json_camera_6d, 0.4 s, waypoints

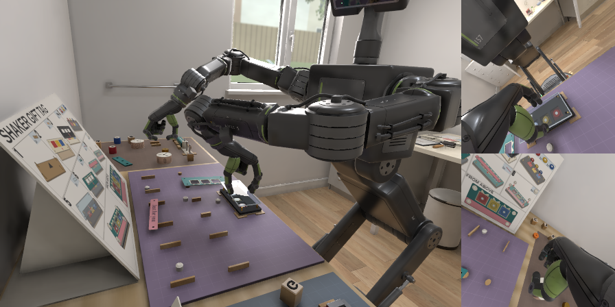R -227 -40 884, -5 95 31, -96 4 -26, 14, tips 17 26 106, 17 68 108, 6 43 74, -10 40 66, -21 39 60. L 27 91 692, -6 95 31, -92 7 -39, 43, tips 15 -19 124, 23 -76 126, 7 -79 125, -10 -43 56, -22 -42 51. Base. Camera 345, 5 -95 -31
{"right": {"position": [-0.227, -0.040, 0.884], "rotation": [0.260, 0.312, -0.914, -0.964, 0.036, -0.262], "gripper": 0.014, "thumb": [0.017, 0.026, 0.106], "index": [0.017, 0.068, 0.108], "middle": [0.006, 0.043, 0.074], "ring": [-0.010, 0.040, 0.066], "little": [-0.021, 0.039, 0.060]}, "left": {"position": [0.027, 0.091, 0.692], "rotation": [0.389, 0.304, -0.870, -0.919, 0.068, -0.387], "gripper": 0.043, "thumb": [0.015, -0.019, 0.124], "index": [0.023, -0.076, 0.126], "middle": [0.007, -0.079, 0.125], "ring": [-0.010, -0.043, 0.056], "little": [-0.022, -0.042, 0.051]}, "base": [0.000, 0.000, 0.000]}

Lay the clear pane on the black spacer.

{"right": {"position": [-0.227, -0.040, 0.882], "rotation": [0.262, 0.311, -0.914, -0.964, 0.037, -0.264], "gripper": 0.014, "thumb": [0.018, 0.027, 0.106], "index": [0.017, 0.068, 0.108], "middle": [0.006, 0.043, 0.074], "ring": [-0.010, 0.040, 0.066], "little": [-0.021, 0.039, 0.060]}, "left": {"position": [0.028, 0.092, 0.691], "rotation": [0.390, 0.303, -0.870, -0.919, 0.068, -0.388], "gripper": 0.028, "thumb": [0.016, -0.030, 0.123], "index": [0.023, -0.071, 0.125], "middle": [0.006, -0.072, 0.124], "ring": [-0.010, -0.042, 0.056], "little": [-0.021, -0.041, 0.051]}, "base": [0.000, 0.000, 0.000]}
